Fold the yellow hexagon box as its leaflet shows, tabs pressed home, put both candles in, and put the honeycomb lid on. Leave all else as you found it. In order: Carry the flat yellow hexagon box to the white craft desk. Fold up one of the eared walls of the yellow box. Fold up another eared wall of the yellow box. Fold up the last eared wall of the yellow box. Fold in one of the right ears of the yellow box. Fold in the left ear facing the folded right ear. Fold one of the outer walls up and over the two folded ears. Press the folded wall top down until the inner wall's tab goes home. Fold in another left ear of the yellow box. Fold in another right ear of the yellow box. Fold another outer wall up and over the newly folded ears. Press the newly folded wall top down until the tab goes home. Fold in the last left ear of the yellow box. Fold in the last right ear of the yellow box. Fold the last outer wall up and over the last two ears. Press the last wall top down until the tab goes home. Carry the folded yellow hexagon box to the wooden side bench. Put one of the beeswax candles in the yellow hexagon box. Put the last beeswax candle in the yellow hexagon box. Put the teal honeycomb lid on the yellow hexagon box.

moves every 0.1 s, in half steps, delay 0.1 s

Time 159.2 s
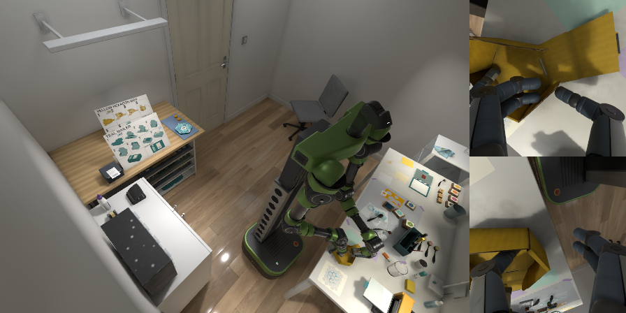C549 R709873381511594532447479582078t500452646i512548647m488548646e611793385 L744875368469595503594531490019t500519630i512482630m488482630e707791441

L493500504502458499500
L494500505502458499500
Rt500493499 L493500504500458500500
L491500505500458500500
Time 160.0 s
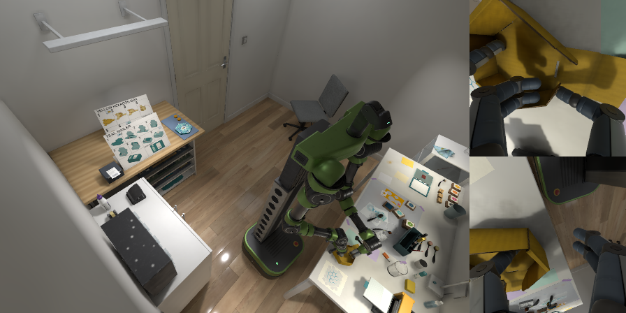C549 R709873381511594532447478582079t500452645i512548647m488548646e611793385 L742875369472595488587531538020t500519630i512482630m488482630e705791443

L482500494500458500500
L479500491500464500500
L478500487500472500500
L484500490500484500500
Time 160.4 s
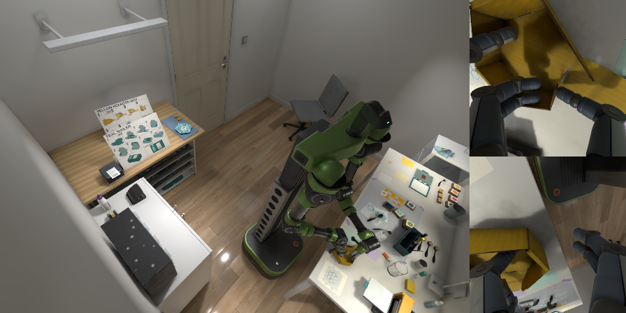C549 R709873381511594532447478582079t500451645i512548647m488548646e611793385 L739875368476595481575531559021t500520629i512482630m488482630e705792443

Rt500492501 L496498501t500499500
L508496512
L515492521
L516476518t500499500
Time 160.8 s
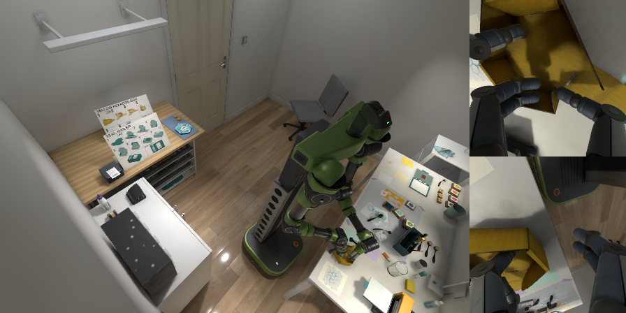C549 R709873381511594532447478582079t500451646i512548647m488548646e611793385 L738875367477595479571531564021t500520629i512482630m488482630e704792443

L512454514t500499500
L508450506
Rt500491499 L503466503
hold
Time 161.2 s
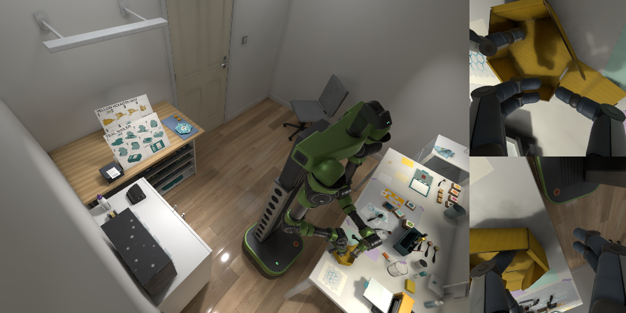C549 R709873381511594532447479582079t500451646i512548647m488548646e611793385 L740868370478595479571531564020t500519629i512482630m488482630e704792446

hold
hold
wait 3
L503502500
hold
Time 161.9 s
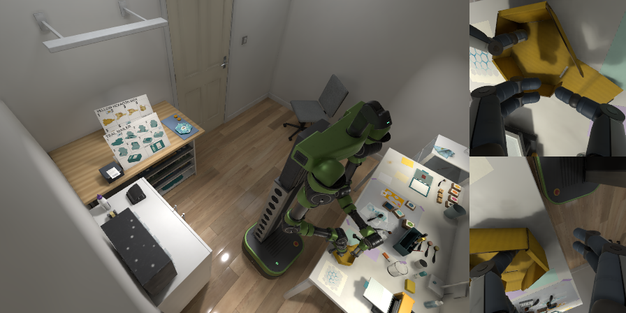C549 R709873381511594532447478582079t500451646i512548647m488548646e611793385 L740867370477595479571531564019t500519629i512482630m488482630e703792446

hold
Rt500491499 L500500500
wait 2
L498500523500490500500
L498500544500480500500
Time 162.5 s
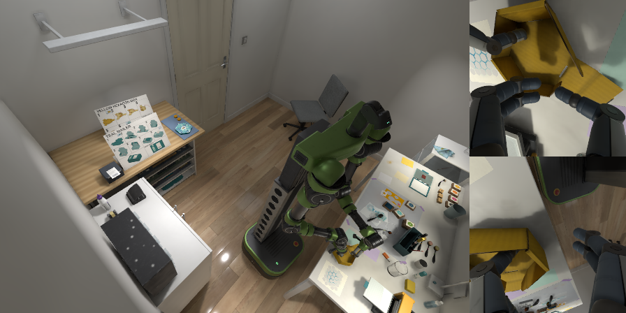C549 R709873381511594532447478582080t500451645i512548647m488548646e611793385 L740867370478595479571531564019t500519629i512482630m488482630e704792446

L498502559500472500500
L498502559500472500500
L500516543500480500500
L501530523
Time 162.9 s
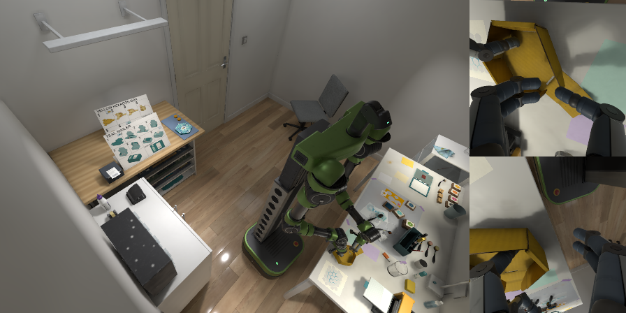C549 R709873381511594532447478582080t500451645i512548647m488548646e611793385 L740867380481595476560531574019t500519629i512482630m488482630e700793454

L501538507
Rt500492500 L501536502501502502500
L497526500500514500500
L494514500500528500500
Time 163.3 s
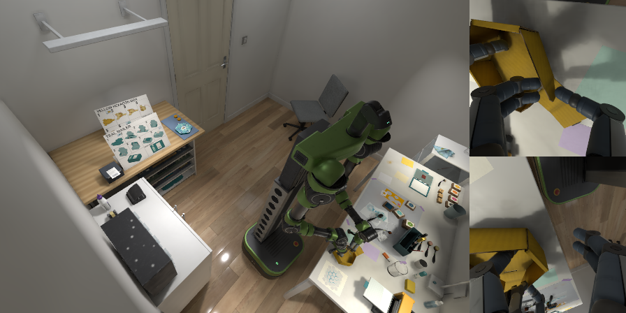C549 R709873381511594532447478582083t500448645i512548647m488548646e611793385 L740874381481595476558531575019t500519629i512482630m488482630e700793454

Rt500496500 L494506500500540500500
R496510501 L494502500500544500500
Rt500497500 L495502497500544500500
L496500495500544500500
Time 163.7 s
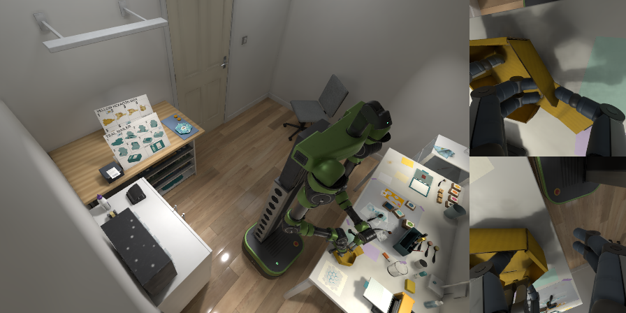C549 R709873381511594532447479582083t500448645i512548647m488548646e611793385 L739875381476595481574531559020t500519629i512482630m488482630e700793454

Rt500498501 L496500493500542500500
Rt500498501 L496500493500542500500
Rt500499501 L495500494500542500500t500501500
L492500494499544498500
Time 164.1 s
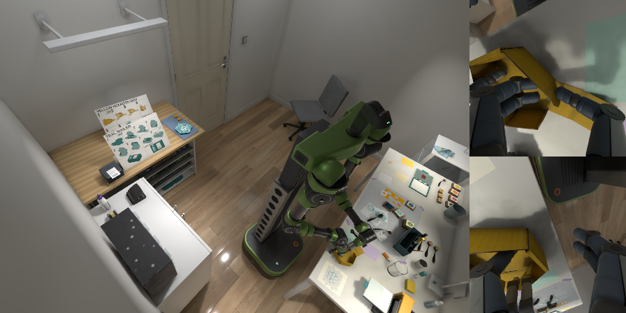C549 R710873381511594532447479582082t500449646i512548647m488548646e611793385 L738875380471595488587531538020t500519629i512482630m488482630e700793453

Rt500499500 L492500494499544498500
L489500493500544500500
Rt500500501 L485500495500544500500t500499500
L479500494500542500500i500500501
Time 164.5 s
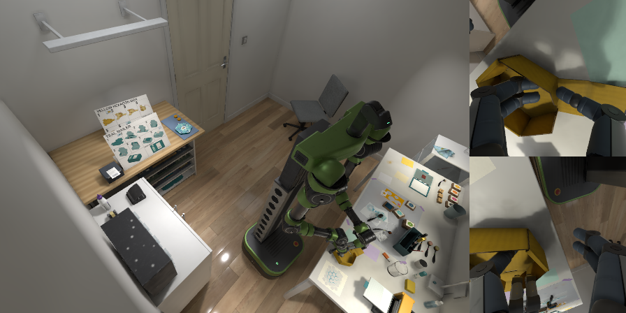C549 R710873381511594532447479582082t500449645i512548647m488548646e611793385 L737875379469595496594531513021t500520629i512482630m488482630e700793453

L475498498498532501500
Rt500501500 L473498499498522501500
L480498501t500498500
L489500502500506500500
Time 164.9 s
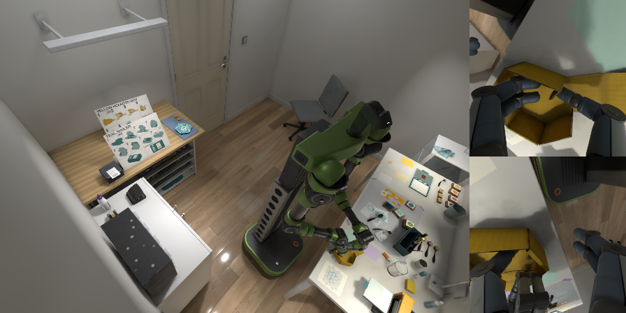C549 R710873381512594532447479582081t500450646i512548647m488548646e611793385 L733875379469595502595531495021t500520630i512482631m488482630e700793454

hold
Rt500501500 Lt500498499
hold
Rt500502500
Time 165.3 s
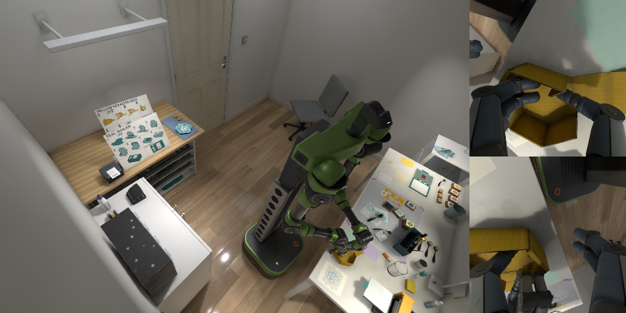C549 R710873381511594532447479582081t500450645i512548647m488548646e611793385 L732875379469595503595531494020t500519630i512482631m488482630e699793454

hold
Rt500502501
L497498503
Rt500502501
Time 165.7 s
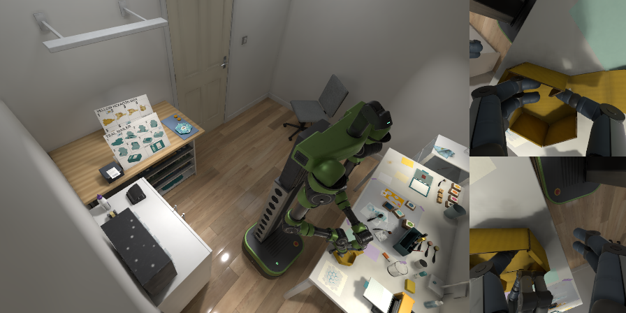C549 R710873381511594532447479582080t500450645i512548647m488548646e611793385 L732875379469595503595531494020t500519629i512482631m488482630e699793454

Rt500502501
hold
hold
L507500499
L516498497
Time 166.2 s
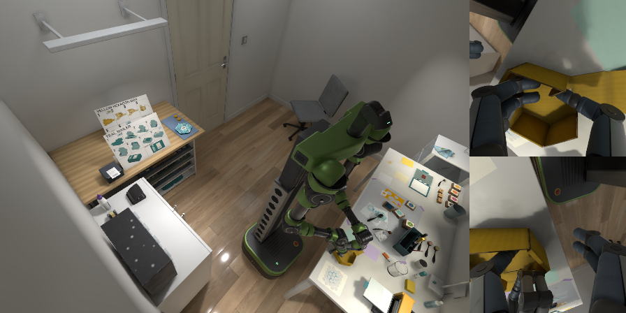C549 R710873380511594532447479582080t500451645i512548647m488548646e611793385 L732875379469595503595531494020t500519629i512482631m488482630e699793455

L523494493
L525486495
Rt500502501 L520464496t500501500
L517446498499498498500
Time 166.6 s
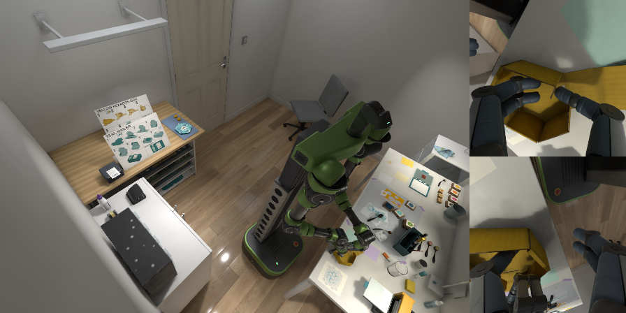C549 R710873380511594532447479582080t500451645i512548647m488548646e611793385 L736874378469595503595531494019t500518629i512482631m488482630e700793453

L524452503498492501500
L535468507500484506500
L545484509499480508500
L553490510498478510500
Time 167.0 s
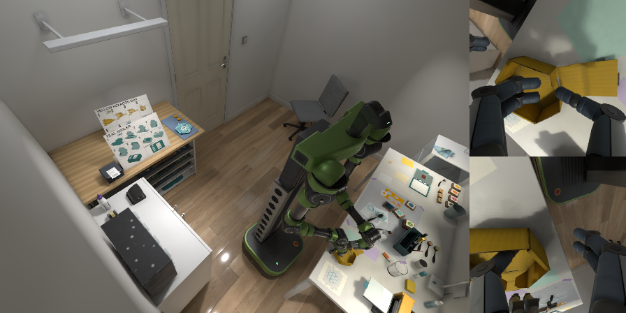C549 R710873381512594532447479582080t500450646i512548647m488548646e611793385 L740867378468595501595532498020t500519629i512482631m488482630e701793453

L566504512498472513500
L580518516499464514500
Rt500502500 L587534515499460514500
L582544516499462514500
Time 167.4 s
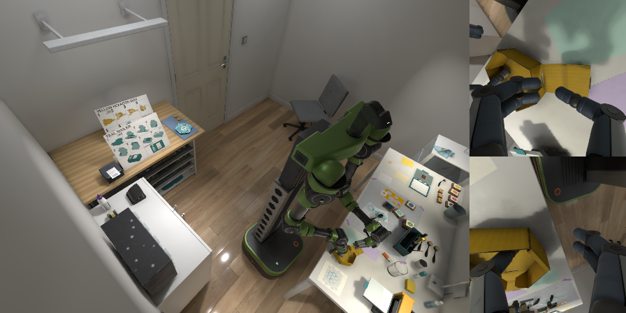C549 R710873380512594532447479582080t500451646i512548647m488548646e611793385 L751867380461592493591539513020t500519629i512482631m488482630e705792448

L554544511499474508500
L524536506
L498526501
L493518498
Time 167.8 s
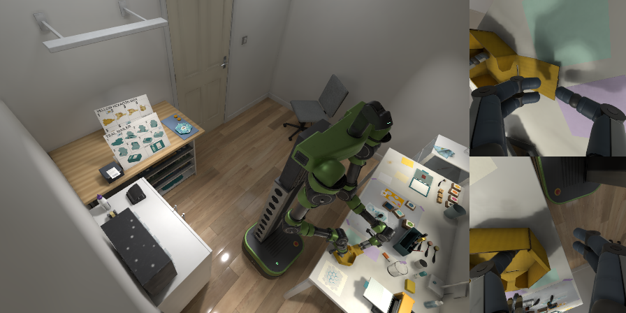C549 R710873380511594532447479582079t500451645i512548647m488548646e611793385 L762874382457589486584546529020t500519629i512482631m488482630e713791443

L489510499
L489504496
Rt500503501 L487500498
L490498498
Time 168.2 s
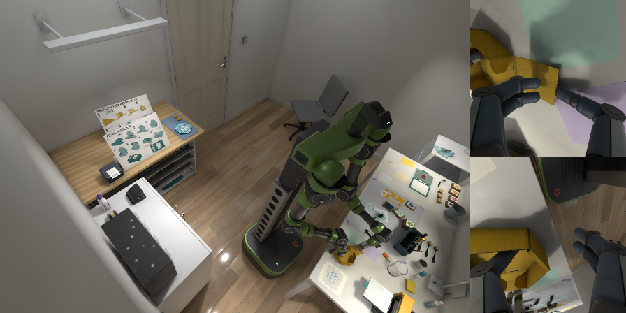C549 R710873381511594532447479582080t500451645i512548647m488548646e611793385 L761877381457589486585545529020t500519629i512482631m488482630e713791443

L492496499
L493494498t500498500
L494492500
L493490498
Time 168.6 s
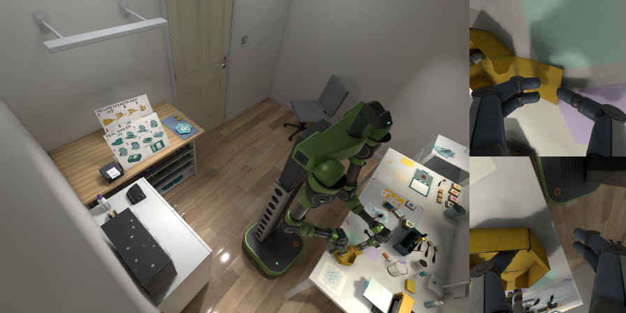C549 R710873380511594532447479582080t500451646i512548647m488548646e611793385 L760876381458589486585545529022t500521630i512482631m488482630e712791443

L490484498t500497499
L485478497t500496499
L480474496
L476474494t500496499
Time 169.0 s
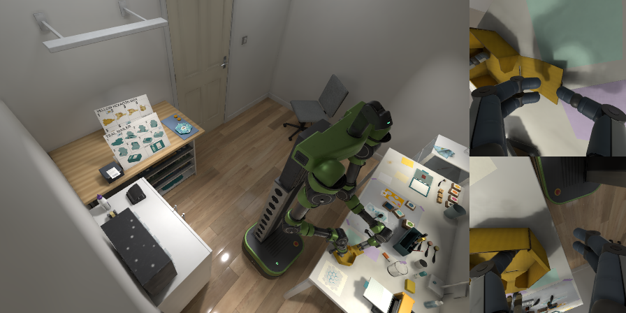C549 R710873380511594531447479582079t500451646i512548647m488548646e611793385 L759874381458590486585545529022t500521630i512482631m488482630e711791444

L474476494
L474480494
L482482497
L496486501t500500501
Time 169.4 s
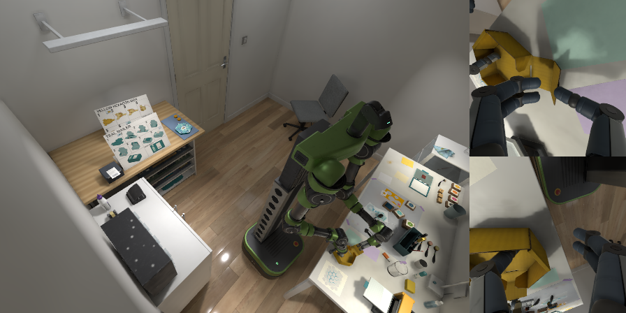C549 R710873380511594532447479582079t500451646i512548647m488548646e611793385 L756869379458590486585545529018t500517629i512482631m488482630e709792445

L516496507
L532510512t500501501
L537526513
L534536513t500501500
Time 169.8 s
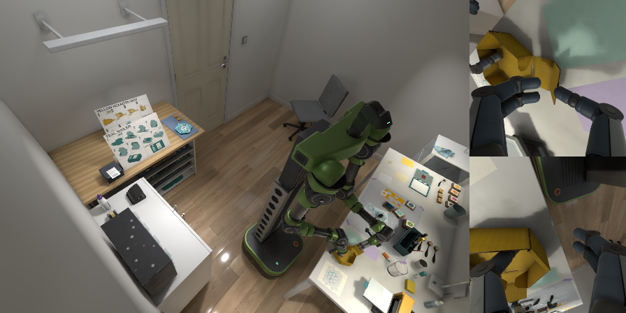C549 R710873380511594532447479582079t500451646i512548647m488548646e611793385 L757868380457589486585545529018t500518630i512482631m488482630e709791445

L526542509t500501500
Rt500502500 L514542507
L501532502
L489520499500500500500
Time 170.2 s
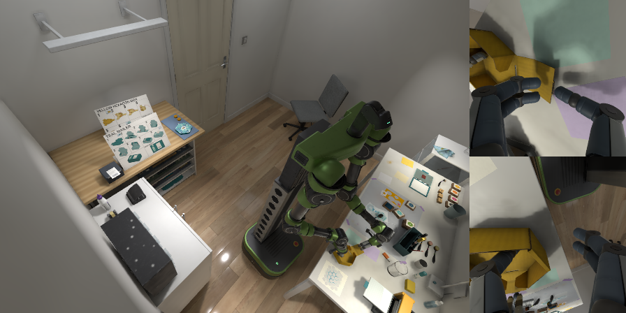C549 R710873380511594532447479582079t500451646i512548647m488548646e611793385 L762875382457589486584545529019t500519630i512482631m488482630e713790442

L479508494
L475500492498500501500
L475494492498500507500t500501500
L479490494495500512500
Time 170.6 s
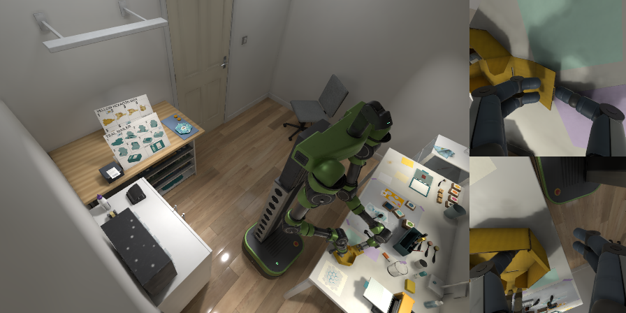C549 R710873380511594532447479582080t500451645i512548647m488548646e611793385 L760878381457589486584546529019t500519630i512482631m488482630e713791442

Rt500502501 L486490496496500511500
hold
hold
hold
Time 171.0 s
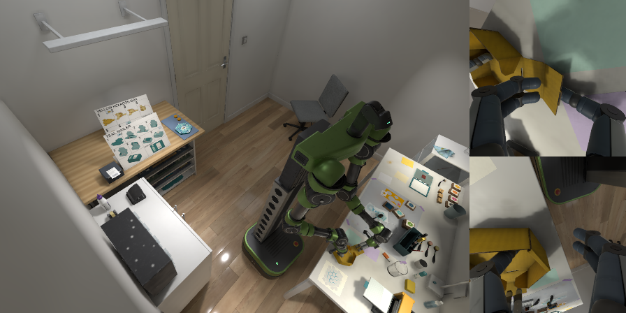C549 R710873380511594532447479582079t500451645i512548647m488548646e611793385 L757877380452586484582551528020t500520630i512482631m488482630e713791442

L499498498500500503500t500495500i500505500m500504501
L500496497498500504500
L500496497t500495500i500506500m500505500
L499496498t500495500i500506500m500506500
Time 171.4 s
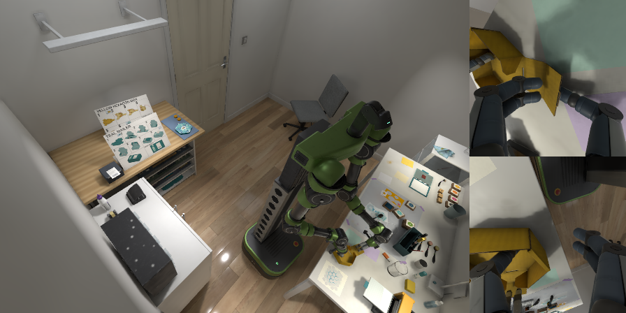C549 R710873380511594532447479582080t500451645i512548647m488548646e611793385 L757876380450585484581552527015t500516630i512485631m488485631e713790442

Lt500495500i500506500m500506500
Rt500501501 L497496500t500494500i500506500m500505500
L497498500t500494499i500506499m500506499
L497498500500500497500t500499499i500501499m500501499
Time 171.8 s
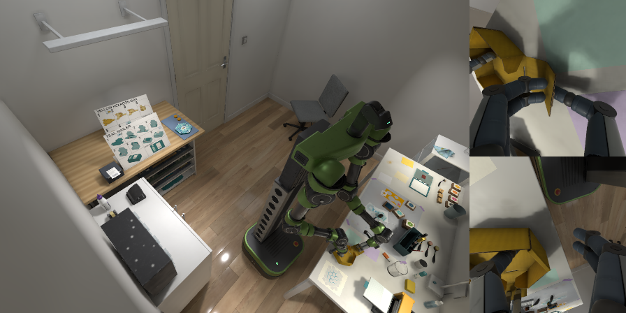C549 R710873380511594532447479582080t500451645i512548647m488548646e611793385 L757876379450585483580553527002t500511630i512492631m488491631e713790442

Lt500498498i500502498m500501499
Lt500496496i500503497m500502498
Lm500503498
Li500504498
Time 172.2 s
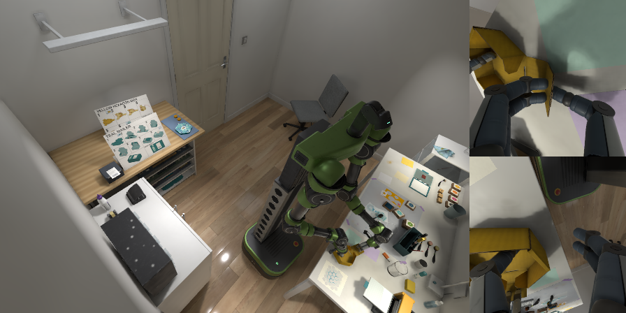C549 R710873380511594532447479582080t500451646i512548647m488548646e611793385 L757876379451586483581552527000t500509629i512493631m488493630e713790442

Lt500496498
L498498501500500497500
L494498500504500489500
L487498498506500482500
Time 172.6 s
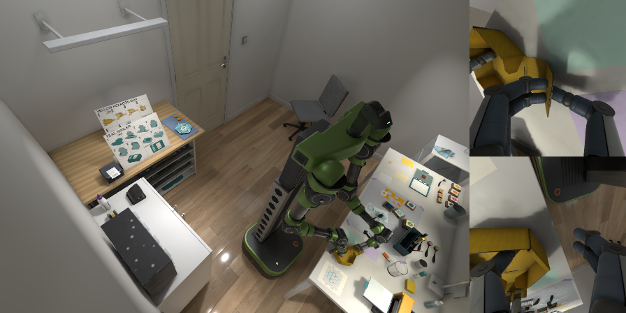C549 R710873380511594532447479582080t500451646i512548647m488548646e611793385 L756876379451586484581552527000t500509629i512493630m488493630e713791442

L482498494509500477500
L479498494509500474500
Rt500501500 L479500494509500471500
L481502493508500469500
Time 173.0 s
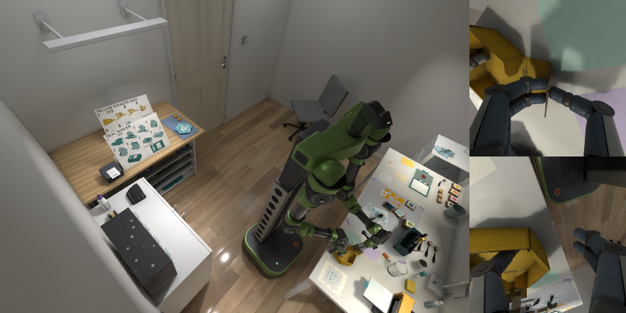C549 R710873380511594532447479582080t500451646i512548647m488548646e611793385 L754876379463592488587539530000t500508628i512493630m488493630e708791444

L480506496509500471500
L482506494509500477500
L486496496505500488500
L490484498502500499500
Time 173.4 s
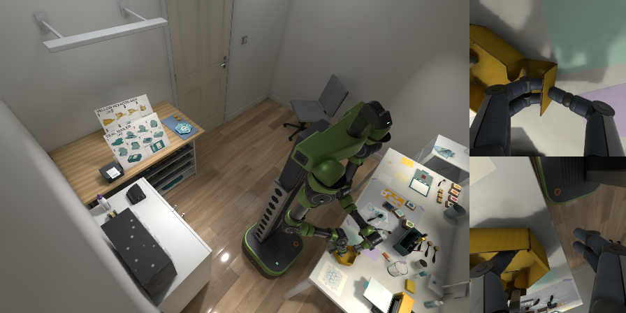C549 R710873381511594532447479582080t500451645i512548647m488548646e611793385 L752876378479598493592522531000t500508628i512493631m488492630e705792446

L490470498498500504500
L487460498497500505500
L479460497
L474464494500500503500t500496499i500505497m500504498
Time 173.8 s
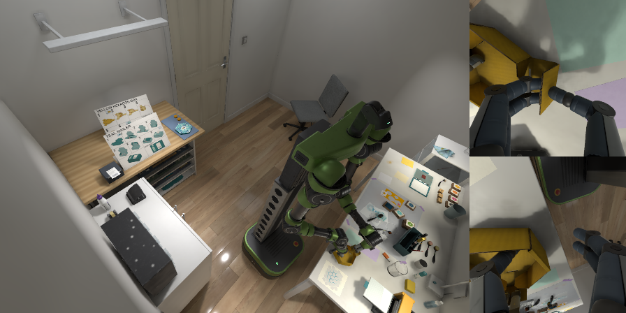C549 R710873380511594532447479582079t500451645i512548647m488548646e611793385 L751872377480598493593521531000t500509628i512493631m488492630e704792448

Rt500501501 L467472492
L467478492502500499500
L474488494
hold
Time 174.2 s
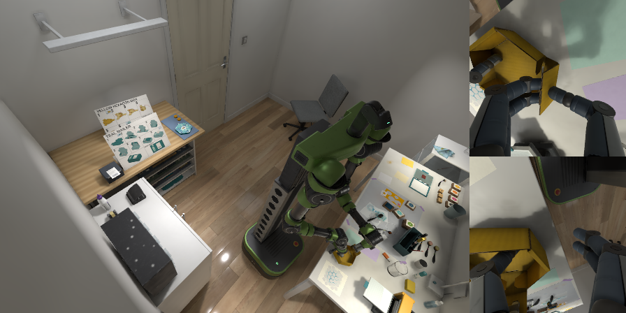C549 R710873381511594532447479582080t500451645i512548647m488548646e611793385 L746866376480598493593521531000t500509628i512493631m488492631e702792450

hold
hold
hold
L490496498496500511500t500499500i500503498m500502499
